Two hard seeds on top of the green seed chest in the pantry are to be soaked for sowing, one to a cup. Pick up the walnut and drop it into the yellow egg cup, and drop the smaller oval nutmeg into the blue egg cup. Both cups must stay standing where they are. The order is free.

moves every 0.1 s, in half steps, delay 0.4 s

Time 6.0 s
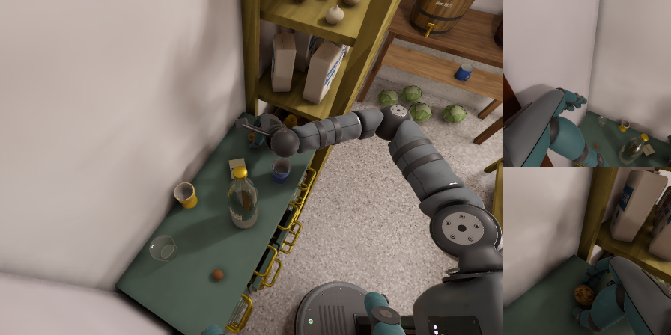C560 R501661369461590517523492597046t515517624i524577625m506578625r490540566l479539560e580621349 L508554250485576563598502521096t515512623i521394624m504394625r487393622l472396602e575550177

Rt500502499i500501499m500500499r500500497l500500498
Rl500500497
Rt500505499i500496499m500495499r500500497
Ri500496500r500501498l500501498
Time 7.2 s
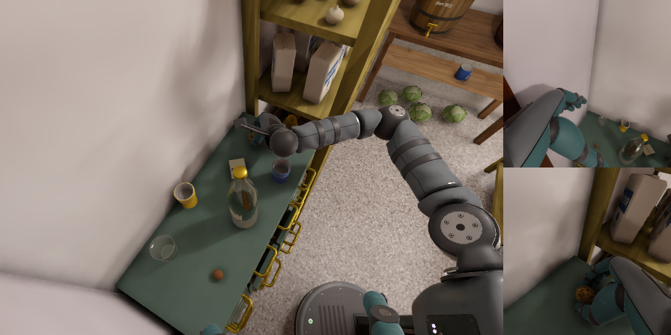C560 R501659369462591517522491597024t515526624i524565625m506567625r490541562l478540556e580621349 L508554250485576563598502521096t515512623i521394624m504394625r487393622l472396602e576550176

R498478489517468493500
R496480489517468493500
R496480487517468493500
R496482485517468493500
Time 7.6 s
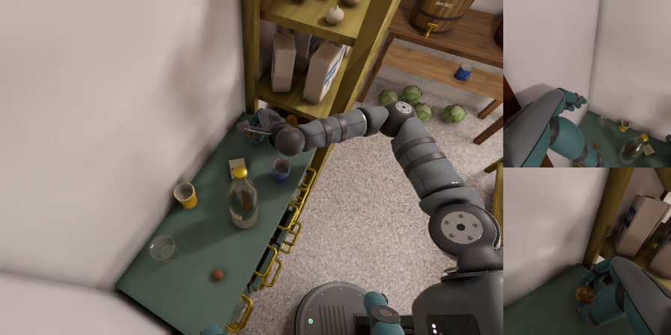C560 R500654368462590519506482598024t515526624i524565625m506567625r490541562l478540556e583618349 L508554250485576563598502521096t515512623i521394624m504394625r487393622l472396602e576550176

R496482487518468491500
R496480487518468491500
R494480485517468493500
R495480483517468493500
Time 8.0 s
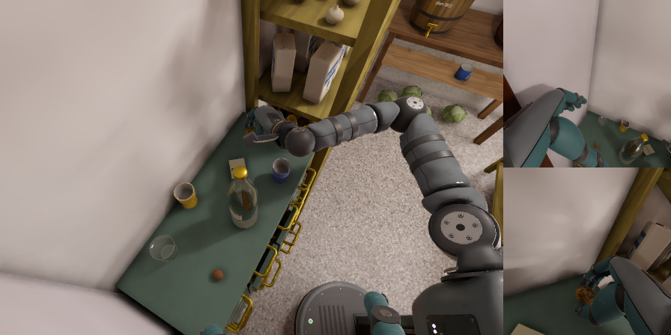C560 R499650366462590522481469593024t515526624i524565625m506567625r490541562l478540556e587615350 L508554250485576563598502521096t515512623i521394624m504394625r487393622l472396602e576550176

R493482481518468491500
R491482480516468491500
R491480480516468491500
R492480478516468491500
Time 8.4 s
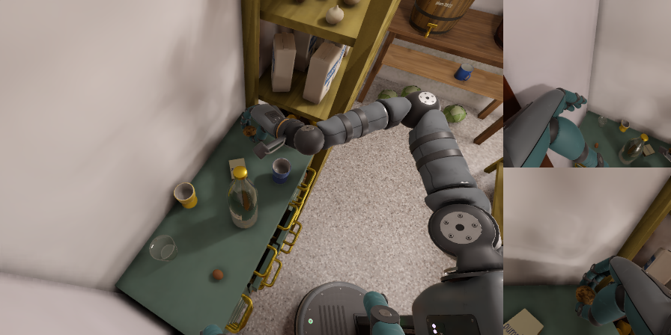C560 R497646364462589525457459581024t515526624i524565625m506567625r490541562l478540556e592611350 L508554250485576563598502521096t515512623i521394624m504394625r487393622l472396602e576550176

R490480476516468491500
R486480473516470491500
R483478471516470489500
R481478468516468489500
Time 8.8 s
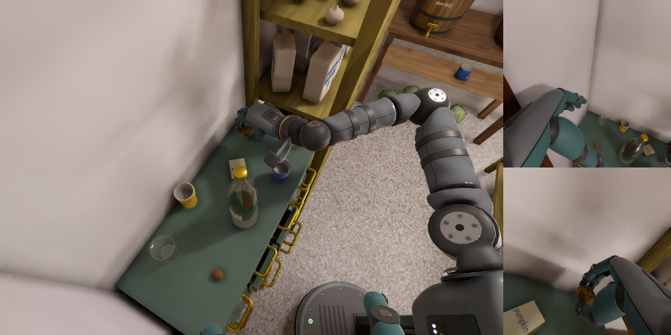C560 R495643360463589527436454562024t515526624i524565625m506567625r490541562l478540556e595608350 L508554250485576563598502521096t515512623i521394624m504394625r487393622l472396602e576550176

R479478466516468489500
R476478461514468488500
R471478457514468488500t501505499
R467480454514468488500
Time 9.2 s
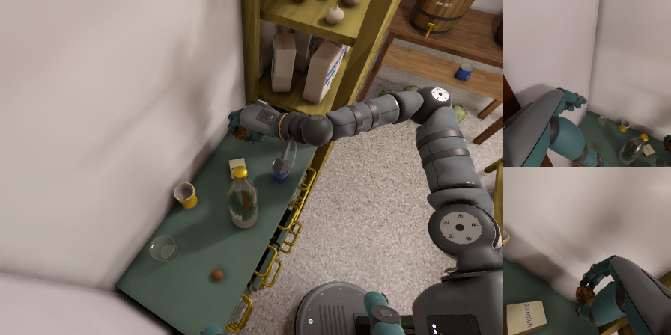C560 R492638355463588529420454539024t515526624i524565625m506567625r490541562l478540556e594608350 L508554250485576563598502521096t515512623i521394624m504394625r487393622l472396602e576550176

R465482454514466488500
R463484455514466490500
R466488460514466492500e447520489
R471492465514466492500e455512488
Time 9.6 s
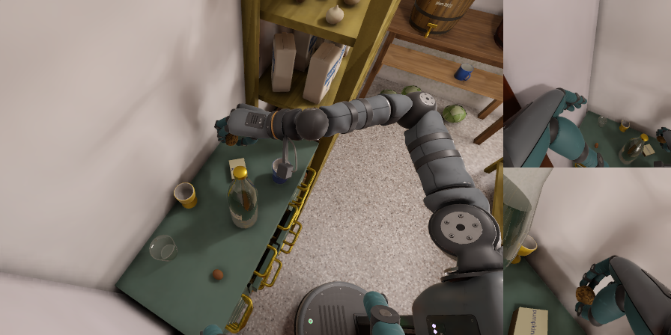C560 R486634347464588530410459514024t515526624i524565625m506567625r490541562l478540556e588613350 L508554250485576563598502521096t515512623i521394624m504394625r487393622l472396602e576550176

R479496470513466494500e465508490
R482498473511464496500
R486498477511464496500
R489498482511464496500
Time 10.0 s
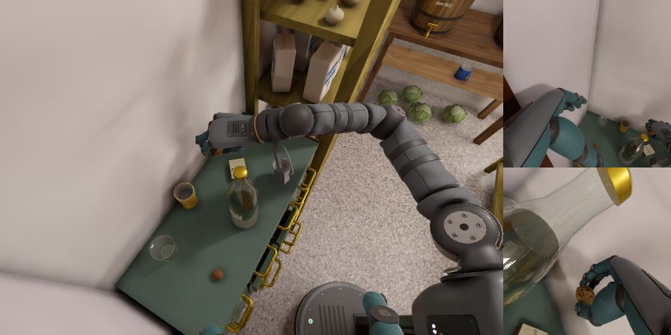C560 R477631338464588529407467486024t516527624i524565625m506567625r490541562l478540556e576620348 L508554250485576563598502521096t515512623i521394624m504394625r487393622l472396602e576550176

R491500484511464496500
R492502485511464498500
R494502485511464498500
R494502487511464498500
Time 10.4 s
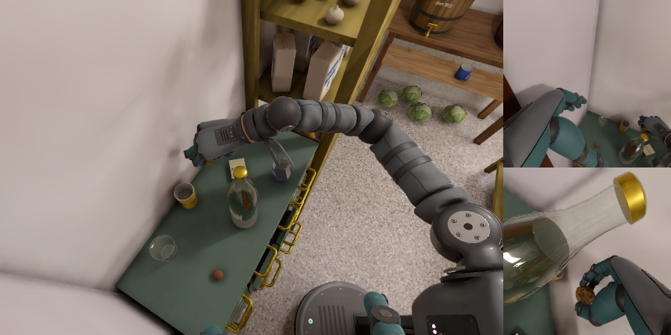C560 R473631332461588527412472462024t516527624i524565625m506567625r490541562l478540556e570621346 L508554250485576563598502521096t515512623i521394624m504394625r487393622l472396602e576550176

R492504486512464498500
R491506484512464498500
R489506484512464500500
R489510484512466500500
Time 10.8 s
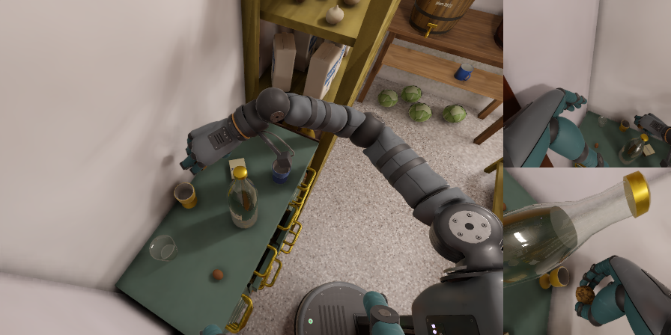C560 R470631329456587522427479435024t516527624i524565625m506567625r490541562l478540556e565622344 L508554250485576563598502521096t515512623i521394624m504394625r487393622l472396602e576550176

R485512483512466500500
R481516481514466500500
R479518480512470500500
R479522480510474500500
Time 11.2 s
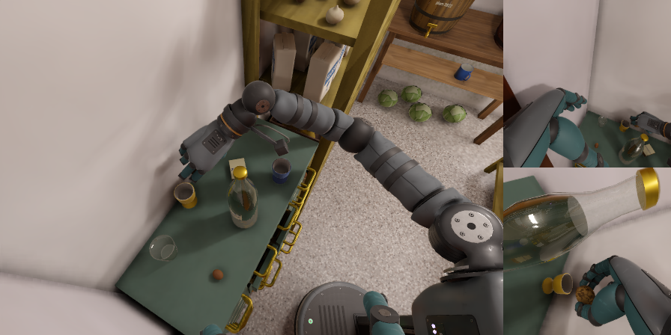C560 R467632326452586517444486418024t516527624i524565625m506567625r490541562l478540556e559623341 L508554250485576563598502521096t515512623i521394624m504394625r487393622l472396602e576550176

R481524483508480501500
R484526485508486501500
R491524490506492501500
R497518495502496500500
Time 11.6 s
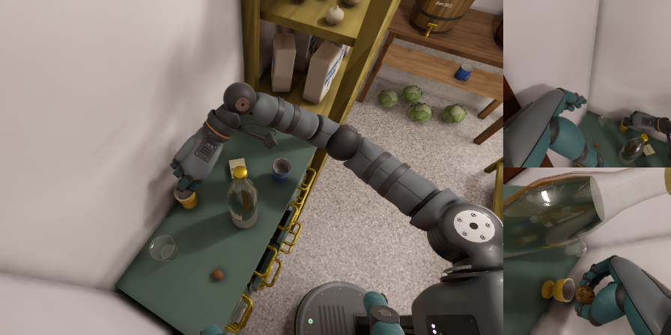C560 R463636323448585513467494406024t516527624i524565625m506567625r490541562l478540556e550622336 L508554250485576563598502521096t515512623i521394624m504394625r487393622l472396602e576550176

R500510498
hold
hold
hold
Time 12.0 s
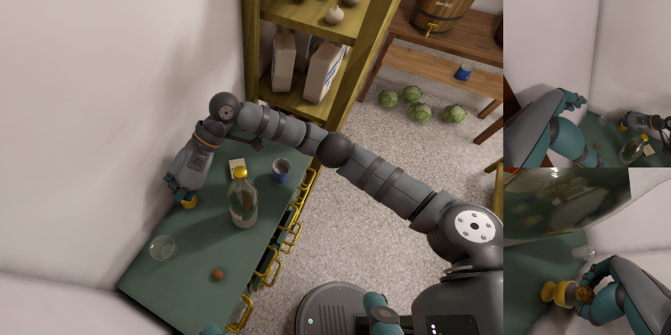C560 R458642319447584510481500402024t516527624i524565625m506567625r490541562l478540556e546623332 L508554250485576563598502521096t515512623i521394624m504394625r487393622l472396602e576550176

R505496497t500502500i500499500m500499500
R505494497t499500500i500499500m500499500
R504492499t500499500i500501500m500501500
R502492498t500499500i500502500m500502500
R503496496t500498500i500503500m500503500
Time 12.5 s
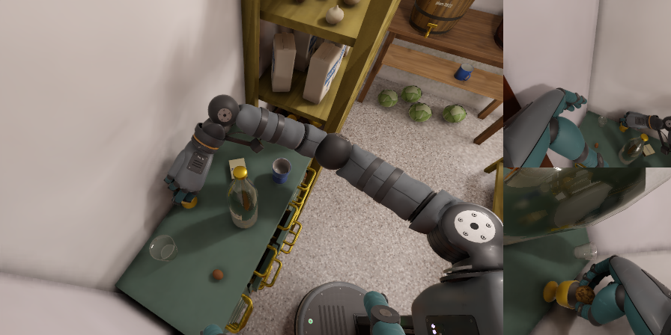C560 R458643319447584510482500402024t516527624i524565625m506567625r490541562l478540556e545623331 L508554250485576563598502521096t515512623i521394624m504394625r487393622l472396602e576550176

Rt500497500i500503500m500503500
Rt500493500i500509500m500507500r500500502l500500501
Rl500499502
Rl501499503
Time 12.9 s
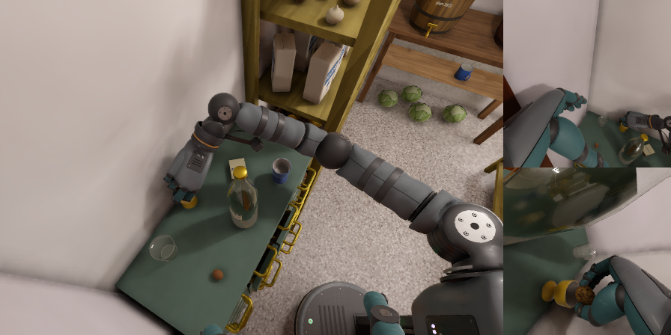C560 R458642319447584510482500402028t515525625i524567626m506569626r490541562l478540556e545623331 L508554250485576563598502521096t515512623i521394624m504394625r487393622l472396602e576550176

Rr500500502
hold
R505500497
Rr500499501
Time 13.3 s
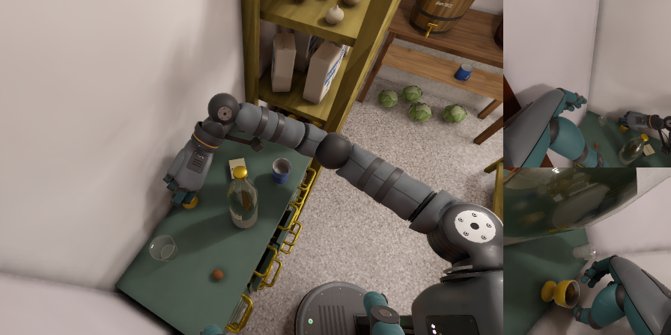C560 R458642319447584510482500402042t515519625i524575626m506576626r491541564l478540558e545623331 L508554250485576563598502521096t515512623i521394624m504394625r487393622l472396602e576550176

hold
hold
R505486497t500502500i499498500m500498500
R507472493t500505499i499497499m500497499r499500499l500500499
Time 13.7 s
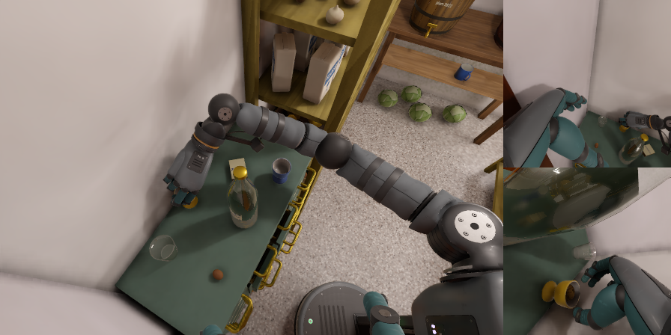C560 R458642319447584510482500402043t515518625i524576626m506576626r491541565l479539559e545623331 L508554250485576563598502521096t515512623i521394624m504394625r487393622l472396602e576550176

R513454482502500498500t500503500i500497500r499500500l500500501
R518440468503502494500t500502500l500500501
R525432449506504489500t500502500i500499500m500498500r500500499l500500499
R530432432506508487500t500501500m500500501r501500500l501500500e484462487
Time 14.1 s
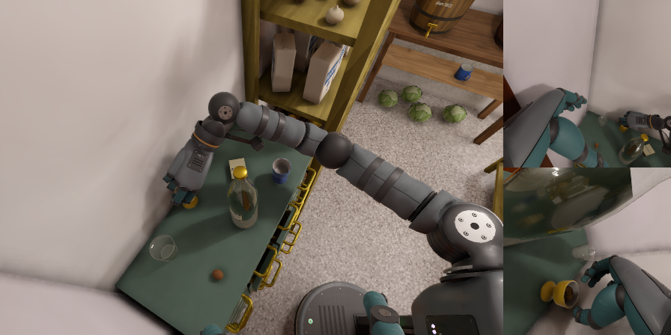C560 R458641319447584510481500402041t515518625i524575626m506575626r491540566l479539559e545623331 L508554250485576563598502521096t515512623i521394624m504394625r487393622l472396602e576550176

R530448416504514487500t500503500i500498500m500499500r500500499l500500499e486470485
R532470408500518488500t500501500m500499500r500500501l500500501
R534492408495522493500t500503499m500497499r500500499l500500499
R537510413490526500500t500499500m500499500r500500501l500500501
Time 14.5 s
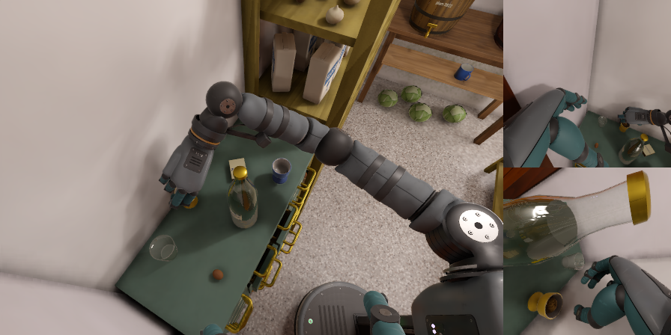C560 R462628311452587514479504402035t515522624i524572625m506572625r490540565l479539559e544618330 L508554250485576563598502521096t515512623i521394624m504394625r487393622l472396602e576550176

R544532418488526502500
R551546427488524502500
R552558434488520502500
R549566439490518500500
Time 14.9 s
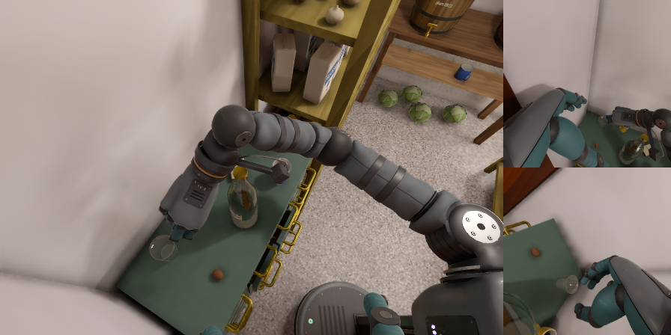C560 R469623292460589519466505406031t515524624i524571625m506571625r490540565l479539559e542614328 L508554250485576563598502521096t515512623i521394624m504394625r487393622l472396602e576550176

R541564450492514501500
R531558463494510501500
R518546477496506499500
R508530489
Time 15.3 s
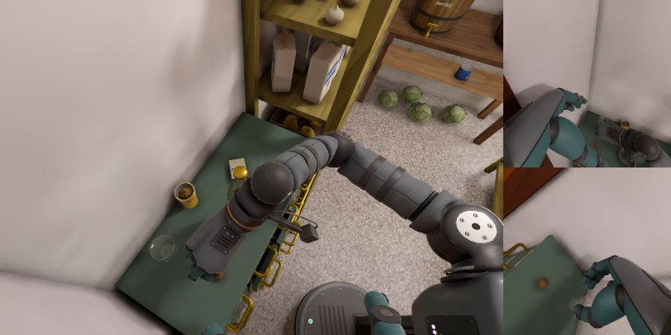C560 R480634277461590519450496413033t515523624i524571625m506571625r490540566l478539560e546622332 L508554250485576563598502521096t515512623i521394624m504394625r487393622l472396602e576550176

R505514497498502500500
hold
R502498498500500500500
hold
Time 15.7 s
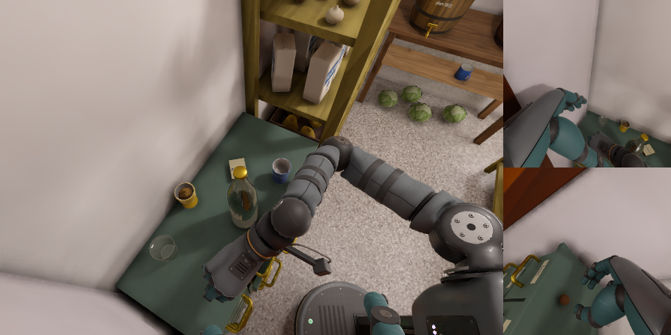C560 R485646271462591518444493417033t515523624i524571625m506571625r490540566l478539560e548628333 L508554250485576563598502521096t515512623i521394624m504394625r487393622l472396602e576550176

hold
hold
R500498498
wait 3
R498514502
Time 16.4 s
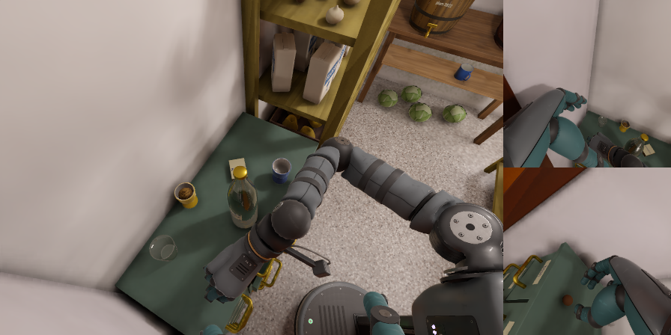C560 R485647270463591517444493418033t515523624i524571625m506571625r490540566l478539560e549629333 L508554250485576563598502521096t515512623i521394624m504394625r487393622l472396602e576550176

R491530505
R486542508
R485544508
R487540506
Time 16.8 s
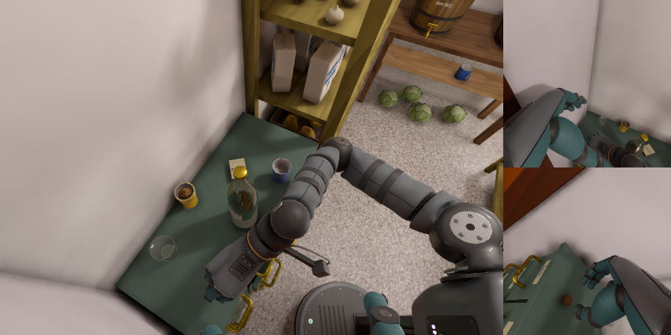C560 R485647270463591517444493418033t515523624i524571625m506571625r490540566l478539560e549629333 L508554250485576563598502521096t515512623i521394624m504394625r487393622l472396602e576550176

R489532504
R493522503
R498514500
hold
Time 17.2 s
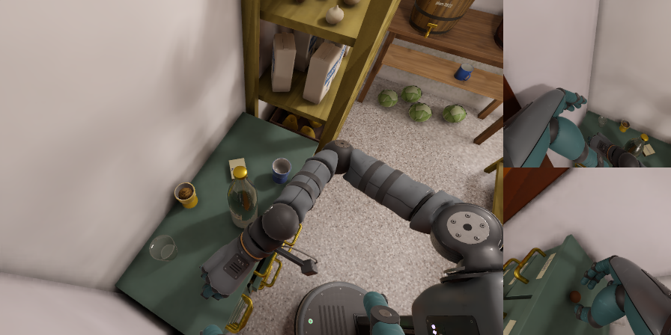C560 R481656272463591517444493418033t515523624i524571625m506571625r490540566l478539560e551633333 L508554250485576563598502521096t515512623i521394624m504394625r487393622l472396602e576550176

hold
hold
Rt500505500i500494500m500495500
Rt500511500i500489500m500489500
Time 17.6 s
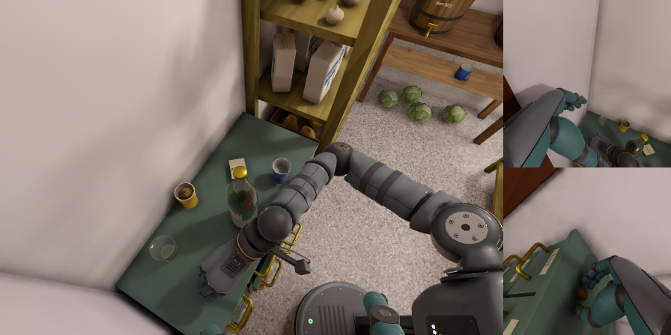C560 R479661273463591517444493418033t515523624i524571625m506571625r490540566l478539560e552635333 L508554250485576563598502521096t515512623i521394624m504394625r487393622l472396602e576550176

Rt500503500i500498500m500499500r500500499l500500499
Rt500503499i500499499m500499499r500501498l501500498
R502500498t500503499i500499499m500499499r500500497
Rr500500498l500500498
Rt500499501i500500501m500499501r500500502l500500501
Ri500499501m500497501l500500502
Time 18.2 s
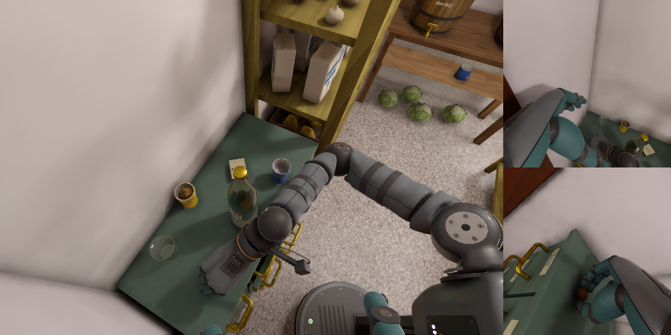C560 R479661273463591517444493418019t515530624i524563626m506564625r490540566l478539560e552635333 L508554250485576563598502521096t515512623i521394624m504394625r487393622l472396602e576550176

Ri500501500m500496500
Rt500504499i500498499m500499499r499500500
Rm500500499r500500498l500500499
Rr500500497l500500498
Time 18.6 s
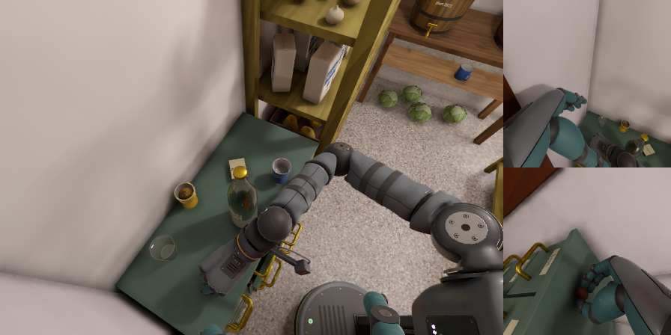C560 R479661273463591517444493418017t515531624i524564625m506564625r490540564l479539558e552635333 L508554250485576563598502521096t515512623i521394624m504394625r487393622l472396602e576550176

Ri499498500l500500498
hold
Rr500501499l501500499
hold
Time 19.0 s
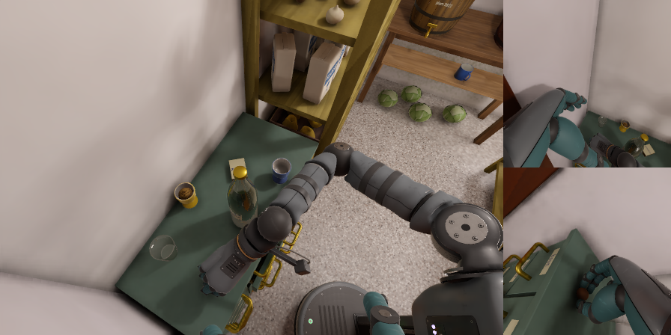C560 R479661273463591517444493418016t515531624i524563625m506562625r490540566l479539559e552635333 L508554250485576563598502521096t515512623i521394624m504394625r487393622l472396602e576550176

hold
R506488499
R514474502
R529456511e509474516
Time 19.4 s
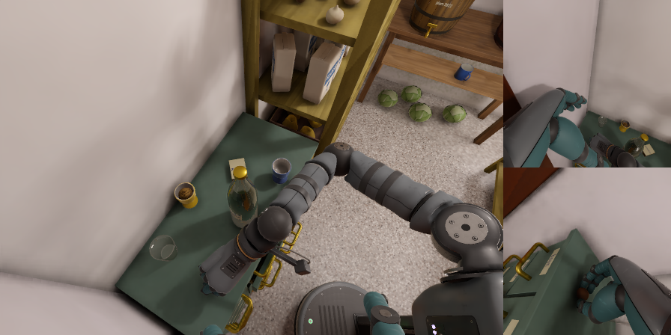C560 R480661273463591517444493418015t515532624i523563625m506562624r490540563l479539557e552635333 L508554250485576563598502521096t515512623i521394624m504394625r487393622l472396602e576550176

R545444520502500500500
R560436530502500502500
R571434536502500502500
R576436543502500502500
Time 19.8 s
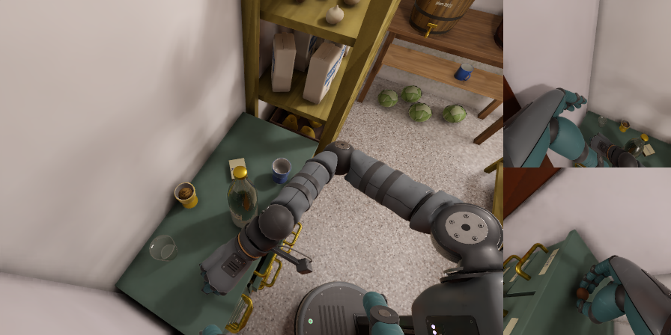C560 R481658274463591517444493418015t515532624i523563625m506562624r490541563l479539557e552634334 L508554250485576563598502521096t515512623i521394624m504394625r487393622l472396602e576550176

R577440548504500503500
R576446553503500505500
R575454561501502504500
R569466573502506502500
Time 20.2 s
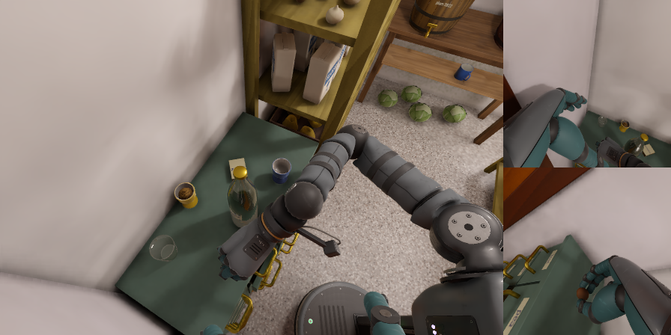C560 R492645280461590518444493418015t515532624i523563625m506562624r490541563l479539557e560626341 L508554250485576563598502521096t515512623i521394624m504394625r487393622l472396602e576550176

R559478583502512500500
R541490592499516496500e620452486
R528500598497518493500e588474480
R516512600497516495500
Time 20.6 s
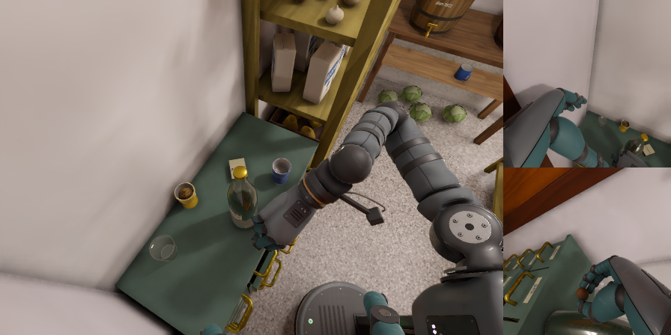C560 R508634293458589520444492418015t515532624i523563625m506562624r490541563l479539557e581615349 L508554250485576563598501521096t515512623i521394624m504394625r487393622l472396602e576550176

R506524596497514495500
R504530586499510496500
R502532569501506496500
R501532553500504498500
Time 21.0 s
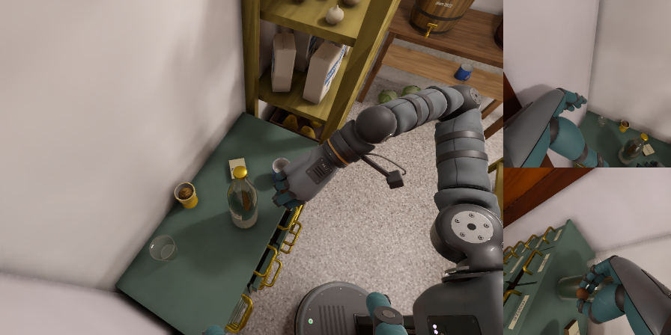C560 R518631313462590524435492425015t515532624i523563625m506562624r490541563l479539557e608605347 L508554250485576563598502521096t515512623i521394624m504394625r487393622l472396602e575550176

R500530535
R501524518
R501518506
hold
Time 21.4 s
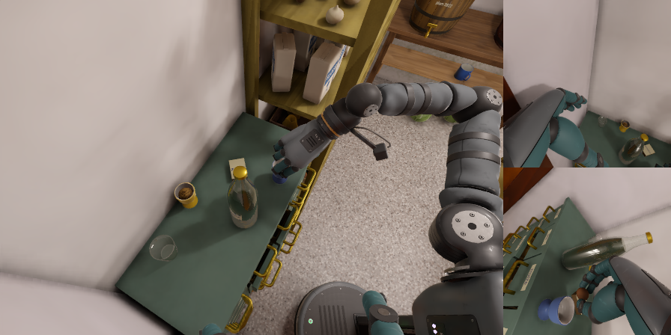C560 R519637332467591524429493430015t515532624i523563625m506562624r490541563l479539557e615604345 L508554250485576563598501521096t515512623i521394624m504394625r487393622l472396602e575550176

R502502498500502500500
hold
hold
R503496496t500501500
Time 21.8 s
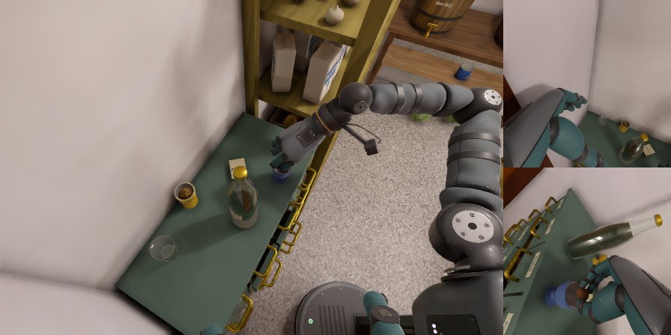C560 R519643337467591524428493431015t515532624i523563625m506562624r490541563l479539557e615604345 L508554250485576563598502521096t515512623i521394624m504394625r487393622l472396602e575550176

R503494496i500499500
R502492498t500499500i500501500m500501500
R500492498t500499500i500502500m500502500
R503484496t500498500i500502500m500503500
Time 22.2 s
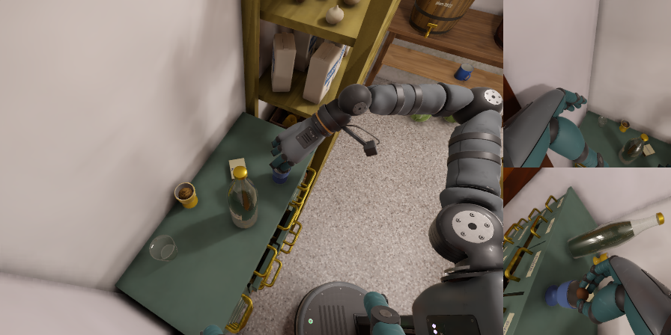C560 R519644338468591524428493431015t515532624i523563625m506562624r490541563l479539557e615604345 L508554250485576563598502521096t515512623i521394624m504394625r487393622l472396602e575550176

R507474495t500497500i500503500m500503500
R519458485t500491500i500508500m500508501r500500502l500500501
R535448471t500487500i500513500m500513501l500500502
R556446457t500483500i500516500m500517500r500500502
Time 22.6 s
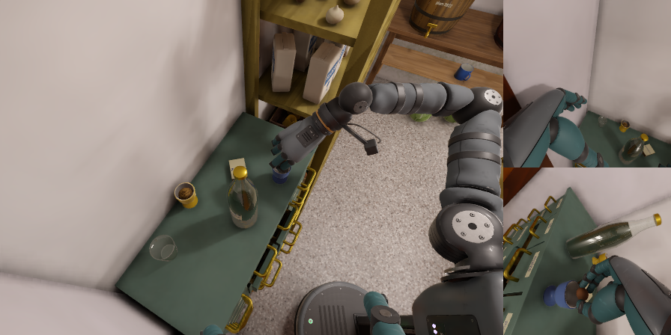C560 R519642338468591525428493431018t515530624i523564625m506563624r490541563l479539557e615604345 L508554250485576563598502521096t515512623i521394624m504394625r487393622l472396602e575550176

R570452445t500482500i500517500m500518500
R572460443t500485500i500514500m500515500r500499501l500500501
R566470448500498498500
R547480461
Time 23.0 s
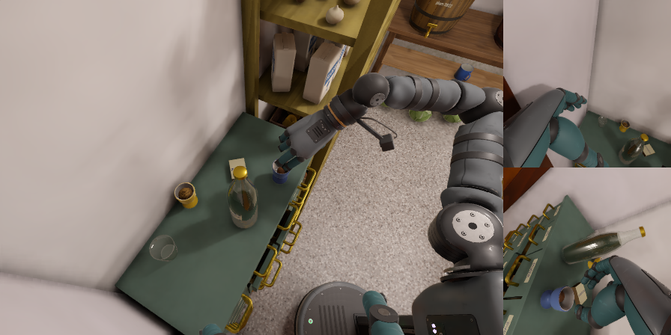C560 R524633334468591525428493431040t515520624i523575626m506574625r490541564l479539558e618603344 L508554250485576563598502521096t515512623i521394624m504394625r487393622l472396602e575550176

R531488475
R516494487
R507498495500500500500
hold
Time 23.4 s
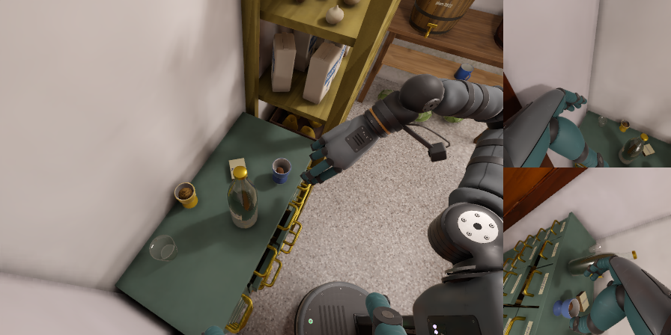C560 R538625323467591525428493431073t515503624i524591626m506592625r490540566l479539559e629603337 L508554250485576563598502521096t515512623i521394624m504394625r487393622l472396602e575550176

hold
hold
hold
hold
